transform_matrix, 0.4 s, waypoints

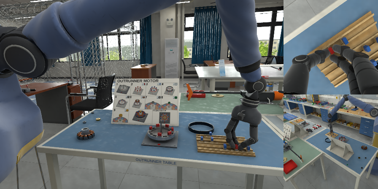R 274 -959 31, 3 16 -99, 73 68 13, 2, tips 0 -13 177, 15 14 179, -15 8 178. Base. Camera -493 -601 441, 97 6 -23, 6 -100 -4
matrix: -0.688 0.725 0.026 0.274 0.719 0.676 0.162 -0.959 0.100 0.130 -0.986 0.031; gripper: 0.002; thumb: 0.000 -0.013 0.177; index: 0.015 0.014 0.179; middle: -0.015 0.008 0.178
base: 0.000 0.000 0.000

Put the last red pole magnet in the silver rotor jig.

matrix: -0.688 0.725 0.026 0.274 0.719 0.676 0.163 -0.959 0.100 0.131 -0.986 0.033; gripper: 0.000; thumb: 0.000 -0.003 0.172; index: 0.015 0.004 0.175; middle: -0.015 0.004 0.175
